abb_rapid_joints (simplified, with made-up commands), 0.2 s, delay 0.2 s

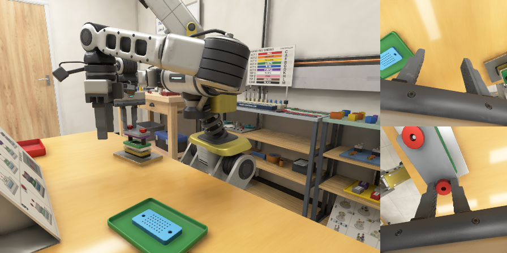R joints 87 24 -78 127 94 -100 -170, 284 -45 115, 0 -1 -100, 100 6 0, 23. L joints 97 48 -81 108 -82 101 -144, 415 194 161, 0 0 -100, -43 -90 0, 60. Torso joints 309. Base. Camera 530 752 290, -52 -82 -22, -84 54 0
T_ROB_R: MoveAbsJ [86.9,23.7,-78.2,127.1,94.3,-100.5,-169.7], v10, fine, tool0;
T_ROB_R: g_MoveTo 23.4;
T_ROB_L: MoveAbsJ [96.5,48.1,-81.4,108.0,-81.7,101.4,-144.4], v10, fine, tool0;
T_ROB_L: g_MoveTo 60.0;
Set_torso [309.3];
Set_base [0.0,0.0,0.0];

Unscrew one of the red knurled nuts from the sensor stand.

T_ROB_R: MoveAbsJ [87.2,23.9,-78.4,127.2,94.3,-100.0,-149.5], v10, fine, tool0;
T_ROB_R: g_MoveTo 38.4;
Set_base [-0.2,0.0,0.0];
